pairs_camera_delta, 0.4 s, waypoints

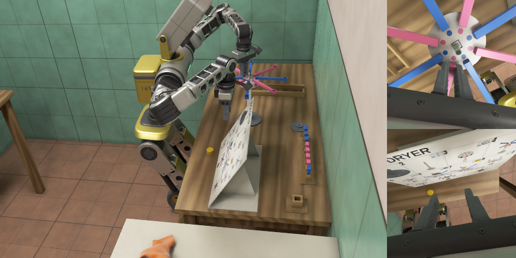R 131 -61 1542, 8 81 58, -18 58 -79, 46. L 245 -273 1932, 8 82 56, -82 38 -43, 11. Base. Camera 1165, -8 -81 -58

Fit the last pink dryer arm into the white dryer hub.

L: position x=+1 y=+7 z=+5 rotation rx=+0.0 ry=-0.1 rz=+0.1 grip=-11 | base forward=+0 left=+0 turn_left=+0.0
